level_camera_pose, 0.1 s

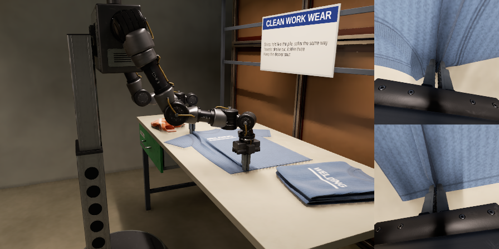R 249 505 1222, 0 100 -1, 94 0 35, 4. L 25 505 1814, 1 100 0, -94 1 -35, 7. Base. Camera 1340, 0 24 97, 100 1 0
R562626555500600499594500535004 L506626704501600500406501465007 B500500500

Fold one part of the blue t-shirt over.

R562623555500600499594500535002 L506623704499600500406499465008
